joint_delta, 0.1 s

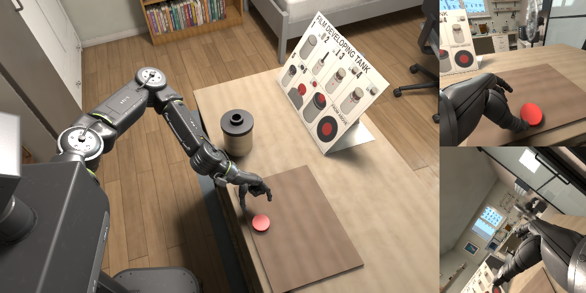R joints 17 25 -5 119 61 -37 75, 550 -130 286, 27 95 14, 96 -27 -1, 81, tips 13 -10 103, 18 89 104, 3 90 105, -11 90 102, -24 88 86. L joints 60 71 -84 129 24 -48 115, 483 189 74, 21 -54 -81, -93 -36 0, 44, tips 13 -1 104, 13 -77 105, 5 -37 62, -9 -33 55, -18 -33 50. Torso joints 699. Base. Camera 446 -227 887, -7 61 -79, 100 -2 -10

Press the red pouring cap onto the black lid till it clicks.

R499500500501501500499500 L478430488469450480525501t500500500i500500500m500500500r500500500l500500500 B500500500
